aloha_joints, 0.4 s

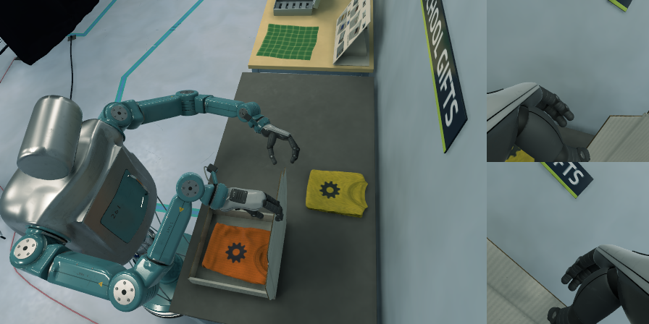R joints 91 10 -62 84 25 -87 58, 637 -22 450, 44 0 -90, 90 0 44, 39, tips 15 20 124, 21 74 125, 4 73 125. L joints 49 51 -36 84 94 -34 42, 630 250 311, 24 -89 -38, -97 -26 0, 45, tips 16 -17 125, 21 -77 126, 4 -77 125. Torso joints 363. Base. Camera 755 -371 1230, -23 53 -82, 97 22 -13
[0.862, 0.882, -0.636, 1.468, 1.637, -0.588, 0.734, 0.47, 0.016, -0.017, 0.125, 0.021, -0.077, 0.126, 0.004, -0.077, 0.125, 1.591, 0.166, -1.073, 1.464, 0.435, -1.526, 1.004, 0.40, 0.015, 0.020, 0.124, 0.021, 0.074, 0.125, 0.004, 0.073, 0.125, 0.363, 0.000, 0.000, 0.000]

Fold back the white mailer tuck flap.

[0.861, 0.882, -0.636, 1.468, 1.638, -0.588, 0.733, 0.47, 0.016, -0.016, 0.124, 0.021, -0.077, 0.126, 0.004, -0.076, 0.125, 1.546, 0.171, -1.088, 1.463, 0.410, -1.497, 1.016, 0.29, 0.015, 0.025, 0.124, 0.021, 0.068, 0.125, 0.004, 0.068, 0.125, 0.363, 0.000, 0.000, 0.000]
